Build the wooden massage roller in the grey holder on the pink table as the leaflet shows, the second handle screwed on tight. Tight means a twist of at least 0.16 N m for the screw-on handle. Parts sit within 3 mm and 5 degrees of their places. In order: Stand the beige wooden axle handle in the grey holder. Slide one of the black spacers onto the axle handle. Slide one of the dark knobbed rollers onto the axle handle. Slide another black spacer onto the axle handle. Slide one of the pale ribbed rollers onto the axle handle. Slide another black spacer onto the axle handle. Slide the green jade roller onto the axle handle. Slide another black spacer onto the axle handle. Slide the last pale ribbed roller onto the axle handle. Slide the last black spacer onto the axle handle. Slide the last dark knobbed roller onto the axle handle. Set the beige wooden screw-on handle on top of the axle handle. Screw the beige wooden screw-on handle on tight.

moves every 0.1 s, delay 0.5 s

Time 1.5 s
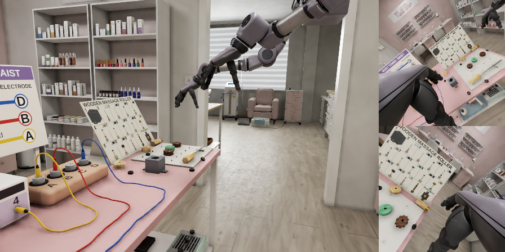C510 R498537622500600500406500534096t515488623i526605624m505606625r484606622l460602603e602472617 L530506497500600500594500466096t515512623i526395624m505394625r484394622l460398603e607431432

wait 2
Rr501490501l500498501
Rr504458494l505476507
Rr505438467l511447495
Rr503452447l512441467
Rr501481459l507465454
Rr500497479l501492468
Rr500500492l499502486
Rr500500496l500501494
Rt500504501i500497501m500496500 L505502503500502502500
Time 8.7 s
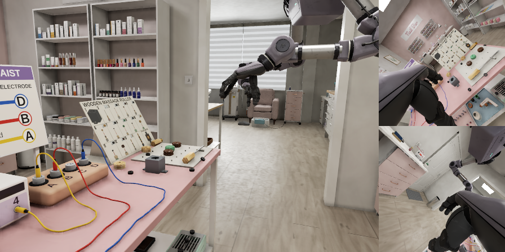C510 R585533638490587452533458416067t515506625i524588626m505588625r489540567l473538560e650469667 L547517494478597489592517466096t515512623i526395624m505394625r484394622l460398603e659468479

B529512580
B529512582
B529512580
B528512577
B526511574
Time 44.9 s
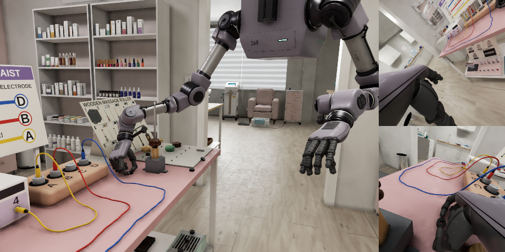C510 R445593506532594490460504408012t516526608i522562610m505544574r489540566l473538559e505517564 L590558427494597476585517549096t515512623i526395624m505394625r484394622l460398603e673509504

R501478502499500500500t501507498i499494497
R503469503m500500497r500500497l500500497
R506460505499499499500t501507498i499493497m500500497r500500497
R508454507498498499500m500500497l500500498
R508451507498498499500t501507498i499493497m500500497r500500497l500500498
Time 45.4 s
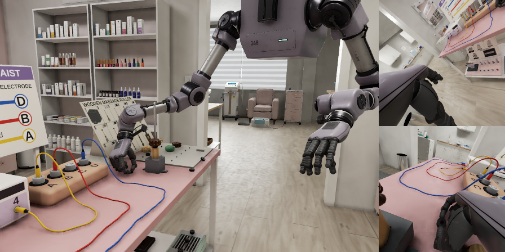C510 R445590506532594490460504408009t515527608i522560609m505544573r489540565l473538559e506518566 L590558427494597476585517549096t515512623i526395624m505394625r484394622l460398603e673509504

R509450507499497498500m500500497r500501497l500500498
R509450506499497498500
R509451504499497498500m500500497r500501498l500501498
R510449504500497499500
R510450504500497499500
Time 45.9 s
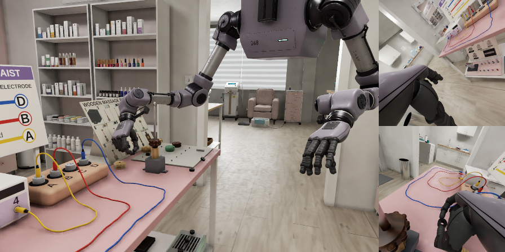C510 R449565509533594488462501407008t515529608i522559609m505544568r489540559l473538554e509519579 L590558427494597476585517549096t515512623i526395624m505394625r484394622l460398603e673509503

R511450504500497499500m500501498r500501499l500501499
R513450504501497499500
R518453505501497500500
R522461505501497500500
R525475505501497500500
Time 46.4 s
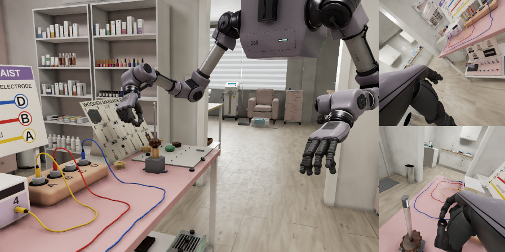C510 R453540512534593490467502406007t515529608i522558610m505544564r488541557l473539552e504514591 L590558427494597476585517549096t515512623i526395624m505394625r484394622l460398603e673509503

R523491504501497500500
R514505502
R505512500
R501509500
hold
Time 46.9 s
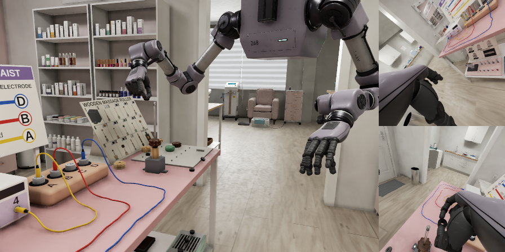C510 R464518514533594493472503404008t515529608i522558610m505545563r488542556l472540551e498505601 L590558427494597476585517549096t515512623i526395624m505394625r484394622l460398603e673509504

hold
hold
R500500500496500498500
R501500500493500496500
R501501501493500496500t502507498l500501499
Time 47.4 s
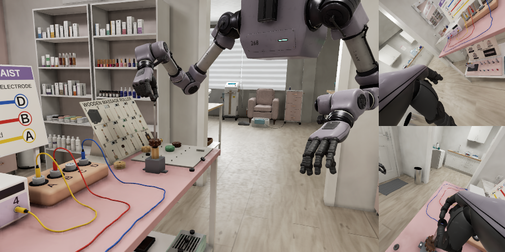C510 R468521515534594494473504404008t515529608i522558610m505545563r488542556l472540551e501507603 L590558427494597476585517549096t515512623i526395624m505394625r484394622l460398603e673509504

R501501500493500497500
R501503500495500498500
R500506501
R500508500
R501511500
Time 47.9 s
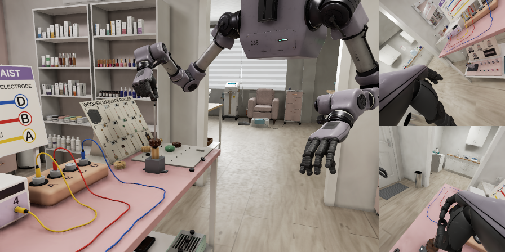C510 R468521515537592487473498404008t515529608i522558610m505545563r488542556l472540551e500503609 L590558427494597476585517549096t515512623i526395624m505394625r484394622l460398603e673509504

R500519500
R500527500500501500500
R501533499
R500540500
R500542500
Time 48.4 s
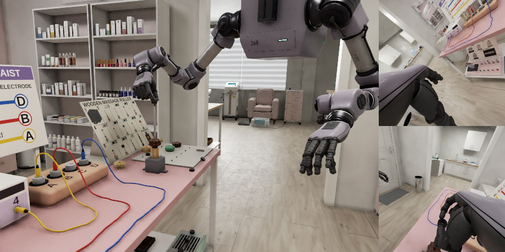C510 R469526515539591483473494404008t516529608i522559610m505545563r488542556l472541551e502502611 L590558427494597476585517549096t515512623i526395624m505394625r484394622l460398603e673509504

R500540500
R500535500
R500530500
R500523500
R500514500
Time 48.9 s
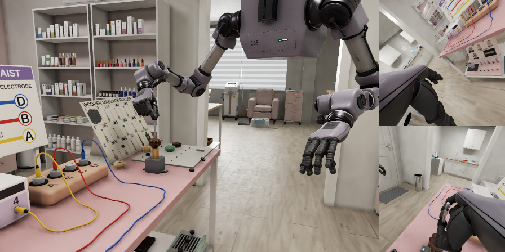C510 R469544515539590483473494404008t516529608i522559610m505545563r488542556l472541551e511512604 L590558427494597476585517549096t515512623i526395624m505394625r484394622l460398603e673509504

R499506500
hold
R500500500
hold
Rt501505498i499495498
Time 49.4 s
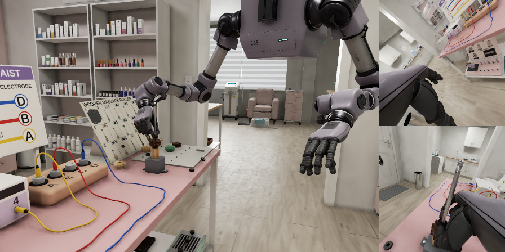C510 R469559515539590483473494404008t516529608i522559610m505545563r488542556l472541551e517517599 L590558427494597476585517549096t515512623i526395624m505394625r484394622l460398603e673509504

Rt501502499i500498499
R499501500t500499500i500501500
hold
R499500500t500499500i500501500
R495499502t500499500i500502500
R489497505t500496500i500503500
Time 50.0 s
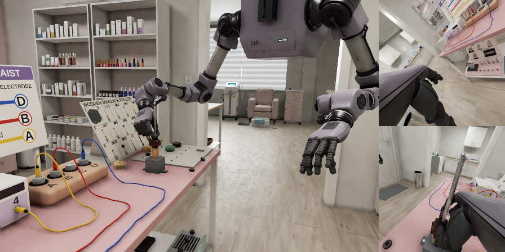C510 R469559515539591483473494404008t516529608i522559610m505545563r488542556l472541551e517518599 L590558427494597476585517549096t515512623i526395624m505394625r484394622l460398603e673509504

R481495508t500494500i501508500m500499503r500499503l500499502
R476495510500501500500t500492500i501511500m500499506r500499505l501498505
R473499509502507500500t500491501i501512500m500500506r500499505l501497505
R473504507504515500500t500491504i501511501m500500506r500499505l500498505
R474511505505521501500t500490509i501510506m500500506r500499505l500500504
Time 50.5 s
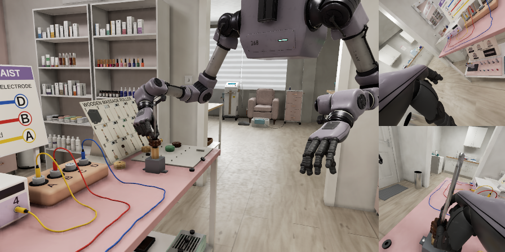C510 R467559515539590483473494404011t516527608i522561610m505545563r488542556l472541551e515516599 L590558427494597476585517549096t515512623i526395624m505394625r484394622l460398603e673509504

R473517504506525501500t500490512i501510510l500500503
R472520502505527501500t500490511i501510513
R472520502504527502500t500491506i501509509
R472520504503528502500i501506504
R473520505502528502500t500498501
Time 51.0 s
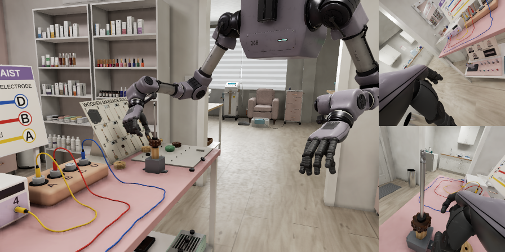C510 R452560520535591480454498411034t516512613i524579613m505544572r489540564l473538558e510514600 L590558427494597476585517549096t515512623i526395624m505394625r484394622l460398603e673509504

R476521506501527503500
R480521505501526503500
R489521503501518503500
R497519500500509502500
R499512500
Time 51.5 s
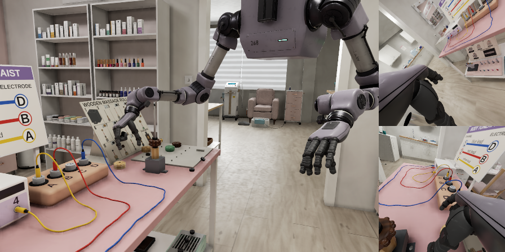C510 R436571522522593471417503445054t515500624i525593626m505544574r489540566l473537559e515519592 L590558427494597476585517549096t515512623i526395624m505394625r484394622l460398603e673509504

hold
hold
hold
R501509501i500498500
R501517501t500503500i500495498
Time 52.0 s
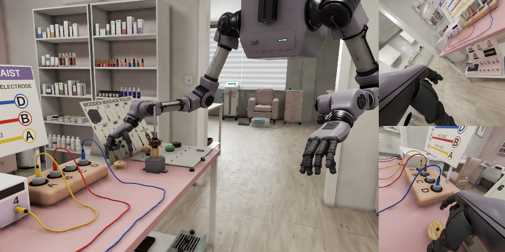C510 R430580523511594467405500469054t515500625i525593626m505544574r489540566l473537559e519522585 L590558427494597476585517549096t515512623i526395624m505394625r484394622l460398603e673509504

R501518500i500495497
R500516500t500503499i500494494
R500514501t500503497i500495493
R501511501t500504495i500496493
R500505500t500505493i500496493
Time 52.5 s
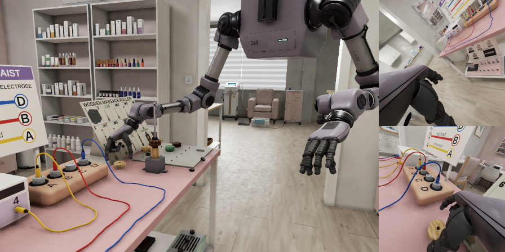C510 R430583524511594467405500469053t515500625i525592626m505544574r489540566l473537559e519523583 L590558427494597476585517549096t515512623i526395624m505394625r484394622l460398603e673509504

Rt499506493i500495493
R500501499t499506493i500495495
Rt500505493i500495498
Rt500505494i500496500
Rt500505496i500495500
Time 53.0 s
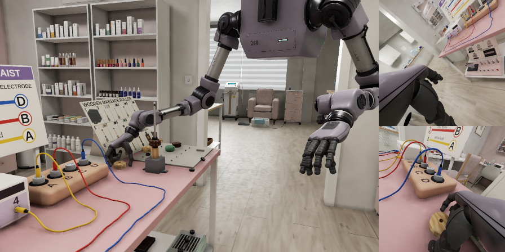C510 R430590524511594467405500469043t516505621i524582616m505544574r489540566l473537559e519523581 L590558427494597476585517549096t515512623i526395624m505394625r484394622l460398603e673509504

Rt500501500i500499500
R500499500t500502501i500497499
R500493500t501506500i500494497m500500497r500500497l500500498
R500485500t501509499i500492497
R501475500500497500500m500500497r500500497l500500497
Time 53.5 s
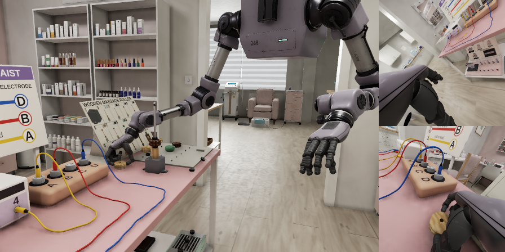C510 R430590524511594467405500469029t515515609i523574610m505544574r489540566l473537559e519523581 L590558427494597476585517549096t515512623i526395624m505394625r484394622l460398603e673509504

R504466500500494500500t501508498m500500497r500500497
R508457498499490499500m500500497l500500498
R512450496499486499500m500500497r500500497l500500498
R515447495499484499500m500500497r500501497l500500498
R518449495499484499500
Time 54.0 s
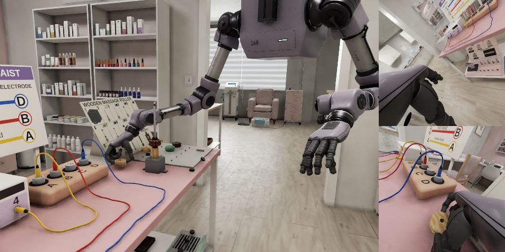C510 R430586523511594467405500469028t515515610i523573609m505544571r489540563l473537557e519522584 L590558427494597476585517549096t515512623i526395624m505394625r484394622l460398603e673509504

R519449494499484499500m500500497r500501498l500501498
R519450494500484499500
R520451494500484499500
R522449494500484499500m500501498r500501499l500501499
R523450494500483499500
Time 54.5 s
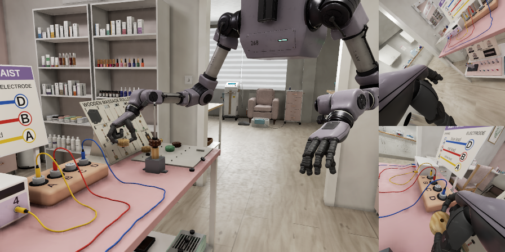C510 R436560522518594470414500449028t515516610i523573609m505544566r488541558l473537554e515517598 L590558427494597476585517549096t515512623i526395624m505394625r484394622l460398603e673509503

R525452494500483499500
R529456493500482499500l500501499
R533462493500481500500
R532478495500481500500
R529492496500483499500
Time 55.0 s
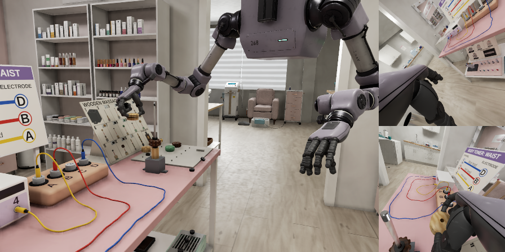C510 R449531519526594477435500424028t515516610i523573609m505545563r488542556l473539552e504506608 L590558427494597476585517549096t515512623i526395624m505394625r484394622l460398603e673509504

R518505497500490499500
R507512498
R501509500
hold
hold
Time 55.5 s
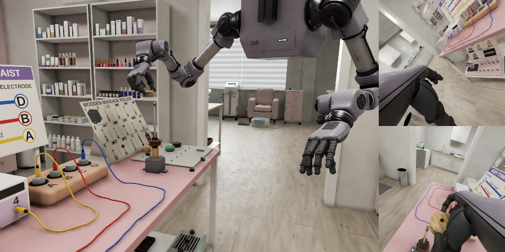C510 R464515516531594487461500408028t515516610i523573609m505545562r488543556l472540551e498499611 L590558427494597476585517549096t515512623i526395624m505394625r484394622l460398603e673509504

R500500500
hold
R500502499
R500504498501499500500
R500506498
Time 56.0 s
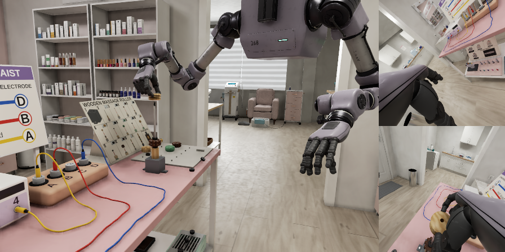C510 R468519516532594489466500406028t515516610i523573609m505545562r488543556l472540551e500502610 L590558427494597476585517549096t515512623i526395624m505394625r484394622l460398603e673509504

R500508499501500500500
R500511500
R500514500
R500525500
R500536500
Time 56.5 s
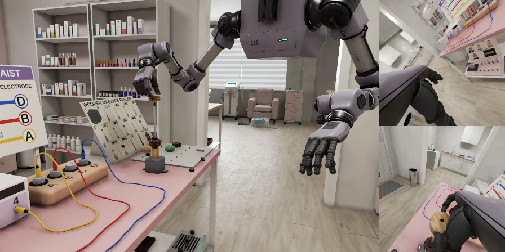C510 R468521515532594490467501406028t515516610i523573609m505545562r488543556l472540551e501504607 L590558427494597476585517549096t515512623i526395624m505394625r484394622l460398603e673509504

R501543500
R500545500
R500543500
R500538500
R500528500
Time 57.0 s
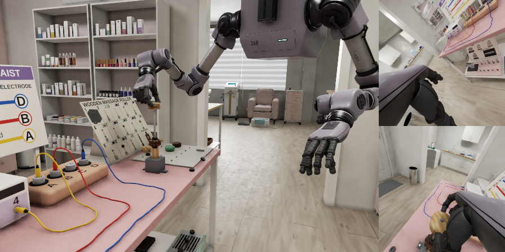C510 R468532515533594490467502406028t515516610i523573609m505545562r488543556l472540551e508511603 L590558427494597476585517549096t515512623i526395624m505394625r484394622l460398603e673509504

R500517500
R500508500
hold
hold
R500500500t501506499i499495499
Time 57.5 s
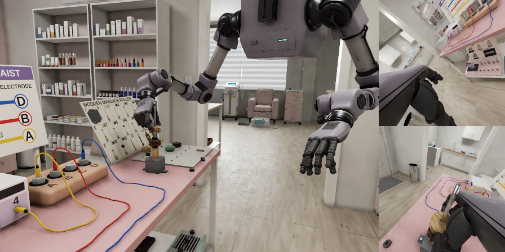C510 R468553515533594490467502406028t515516610i523573609m505545562r488543556l472540551e518519597 L590558427494597476585517549096t515512623i526395624m505394625r484394622l460398603e673509504

Rt501502500i500498500
Rt500500501i500500499
R498500501t500499501i500500499
R494499502t500499502i500501500
R488497503
R479495506t500499504i500503501
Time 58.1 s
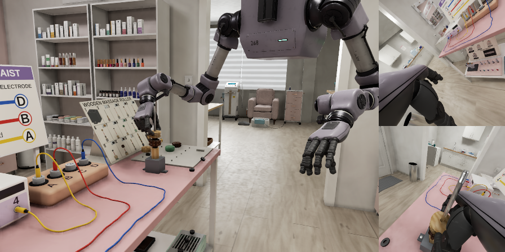C510 R468556515532594490467502406029t515515610i523573609m505545562r488543556l472540551e519519596 L590558427494597476585517549096t515512623i526395624m505394625r484394622l460398603e673509504

R471496510500501500500t500493509i501509508m500499503r500499503l500499502
R466503515500505500500t500493509i500508510m500499506r500499505l501498505
R465512519500509500500t500496504m500500507r500499505l501498505
R466519523500511500500t500500499i500502503m500500506r500499505l500499505
R467522525500511500500i500502501m500500505r500499505l500500504
